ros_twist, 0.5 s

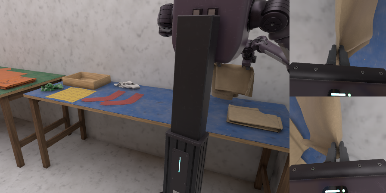R 615 -96 305, 71 -1 -71, 71 0 71, 7. L 617 93 305, 71 0 -71, -71 0 -71, 7. Base. Camera -851 -293 576, 76 55 -35, 58 -81 0

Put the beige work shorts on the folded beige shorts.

right_twist: {linear: {x: 0.000, y: -0.002, z: 0.000}, angular: {x: 0.00, y: 0.00, z: 0.00}}
right_gripper: {position: 0.006}
left_twist: {linear: {x: 0.000, y: -0.002, z: 0.000}, angular: {x: 0.00, y: 0.00, z: 0.00}}
left_gripper: {position: 0.005}
cmd_vel: {linear: {x: 0.003, y: -0.043}, angular: {z: -0.275}}
